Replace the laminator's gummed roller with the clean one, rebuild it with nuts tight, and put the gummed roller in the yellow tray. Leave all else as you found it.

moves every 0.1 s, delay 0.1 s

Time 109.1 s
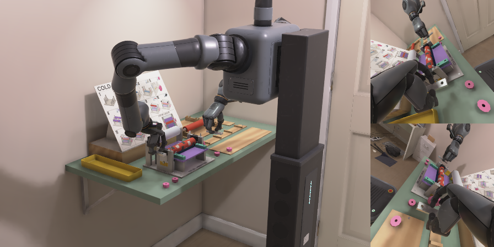C518 R534684773500600498427499432005t517530607i525558610m506545564r487542557e607570796 L468679695501600500457500410005t517470607i525441609m506455563r487458557e456570612

R542535529 L487536472
R537532525 L489540476500501500500
R524524517 L493538484
R512516509501499500500 L496532491
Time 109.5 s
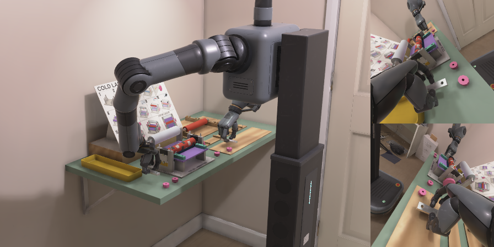C518 R549697784499600498427499432005t517530607i525558610m506545564r487542557e613578793 L464695685501600500456501410005t517470607i525441609m506455563r487458557e459582607

R504511503 L498522497
R501509501 L499513499
L500506500
R500501500
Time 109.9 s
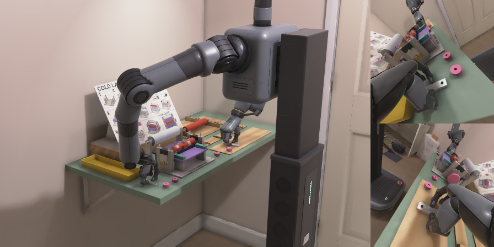C518 R550701785499600499427499431005t517530607i525558609m506545564r487542557e613580793 L463702684501600500456501410005t517470607i525441609m506455563r487458557e460588608

R500501499
hold
Rt501507497i499493496r500501500 Lt502493498i500507496
R500501500t501502499i500497499r500501500 Lt501498500i500503499
Rt500499500i500501500r500499500 L500500500500499500500t500501500i500499500
Rr500499500 Lt500501500
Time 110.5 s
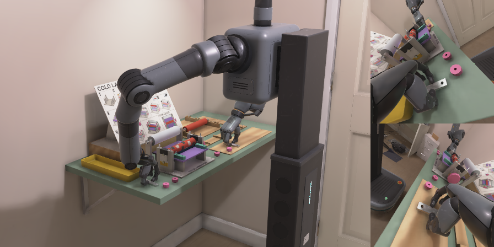C518 R551701785499600499427499431006t517530607i525559610m506545564r486543557e613580793 L463702684501600500456501410006t517471608i525441609m506455563r487458557e461588608

Rt500498500i500502500 Lt500502500i500498500
Rt500497500i500503500 Lt500503500i500497500
R500499500t500493501i501508500m500500502r500500502 L500499500t500506500i501492500m500500502r500501501
R500493500t500492501i501509500m500499505r500499505 L500494500t500507500i501491500m500501505r500501505
R500487500t501496500m500500506r500499505 L500487500500501500500t501503500m500502507r500501505
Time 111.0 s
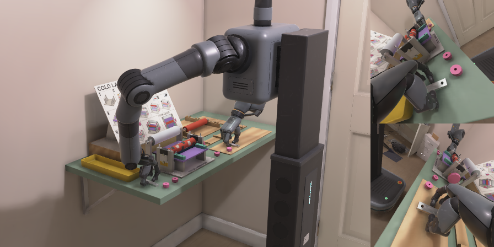C518 R551701785500600499427499431012t517525607i525563610m506545564r487542557e613580793 L463702684501600500457501410012t517474607i525437609m506455564r487458557e461588608

R499485499t500501500m500500506r500499506 L500483500m500501507r500501506
R497485497m500500506r500499505 L500480502m500500506r500501505
R489478492 L504471507t500499500
R481470485499500500500m500500503r500500502 L508462513r500500502
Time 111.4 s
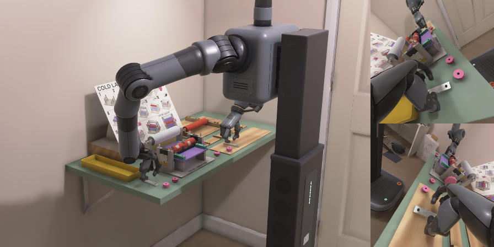C518 R549694784500600499427499431018t517523608i526570610m506544573r487540565e614574793 L464694684501600500456500410018t518478607i526430609m506457573r487460565e459579606

R471466477499501501500i500500499 L512460519501499499500m500500501
R464467471499501501500 L514463524
R460470468498500501500e480487506 L515470526501500499500e496488508
R458473467498500501500 L516475527502500499500e493484515
